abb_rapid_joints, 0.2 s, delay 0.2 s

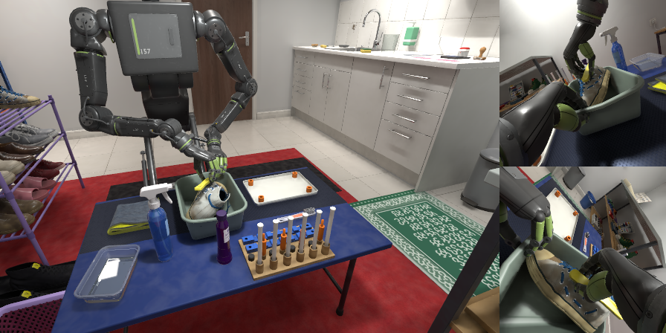R joints 18 10 -61 90 19 -47 -22, 367 97 147, 27 0 -96, 23 97 7, 16, tips 15 33 124, 19 64 125, 4 62 125, -12 60 120, -28 60 110. L joints -19 34 -58 92 -93 -51 138, 249 130 95, 52 -24 -82, -85 -10 -51, 0, tips 15 -41 123, 22 -54 125, 4 -58 125, -12 -61 121, -27 -75 109. Torso joints 338. Base. Camera 1190 -15 631, -84 28 -47, 32 95 0
T_ROB_R: MoveAbsJ [17.6,9.7,-60.8,89.6,19.4,-46.7,-22.1], vmax, fine, tool0;
T_ROB_R: g_MoveTo 15.8;
T_ROB_R: Set_thumb [15.3,32.6,123.7];
T_ROB_R: Set_index [19.4,64.4,125.3];
T_ROB_R: Set_middle [3.9,62.3,124.6];
T_ROB_R: Set_ring [-11.9,60.0,120.4];
T_ROB_R: Set_little [-27.8,60.3,109.5];
T_ROB_L: MoveAbsJ [-19.2,34.1,-58.3,91.9,-92.8,-51.2,137.7], vmax, fine, tool0;
T_ROB_L: g_MoveTo 0.2;
T_ROB_L: Set_thumb [15.3,-40.8,123.3];
T_ROB_L: Set_index [21.6,-54.4,124.9];
T_ROB_L: Set_middle [3.7,-57.6,125.4];
T_ROB_L: Set_ring [-11.9,-60.9,121.2];
T_ROB_L: Set_little [-27.2,-75.3,109.0];
Set_torso [337.7];
Set_base [0.0,0.0,0.0];

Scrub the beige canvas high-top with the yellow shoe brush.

T_ROB_R: MoveAbsJ [13.7,8.7,-61.8,90.7,14.0,-46.6,-19.8], vmax, fine, tool0;
T_ROB_R: g_MoveTo 0.7;
T_ROB_R: Set_thumb [19.0,72.3,102.9];
T_ROB_R: Set_index [19.6,36.9,113.1];
T_ROB_R: Set_middle [5.0,51.8,119.6];
T_ROB_R: Set_ring [-11.4,56.4,119.2];
T_ROB_L: MoveAbsJ [-19.3,34.0,-58.2,91.9,-92.8,-51.5,137.9], vmax, fine, tool0;
T_ROB_L: g_MoveTo 0.0;
T_ROB_L: Set_thumb [19.0,-63.0,113.2];
T_ROB_L: Set_index [20.2,-41.7,119.0];
T_ROB_L: Set_middle [4.2,-48.5,120.8];
T_ROB_L: Set_ring [-11.6,-58.1,120.3];
T_ROB_L: Set_little [-28.0,-72.9,109.0];
